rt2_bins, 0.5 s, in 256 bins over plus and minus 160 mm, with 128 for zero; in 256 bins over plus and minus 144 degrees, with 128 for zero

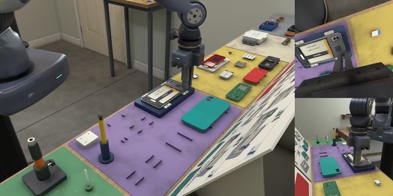R 556 241 39, 2 -1 -100, 32 95 0, 9. Base. Camera 713 -456 449, -33 77 -55, 92 38 -1

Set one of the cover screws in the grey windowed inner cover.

0 127 128 128 128 128 128 236 128 128 128
